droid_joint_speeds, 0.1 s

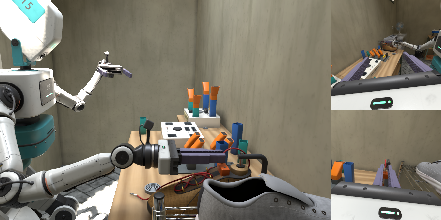R joints 25 44 -2 85 -152 21 14, 705 -515 163, 99 -14 -2, -14 -99 0, 15. L joints 34 50 18 101 -58 90 -31, 439 274 323, 32 -94 -15, -94 -33 7, 128. Torso joints 214. Base. Camera 445 -1091 431, 18 96 -22, 98 -18 1

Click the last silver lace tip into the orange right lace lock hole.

[-0.08, 0.00, 0.08, 0.12, -0.03, 0.07, 0.03, 0.84, 0.00, 0.00, 0.00, 0.00, 0.00, 0.00, 0.00, 0.00, 0.000, 0.000, 0.000, 0.00]
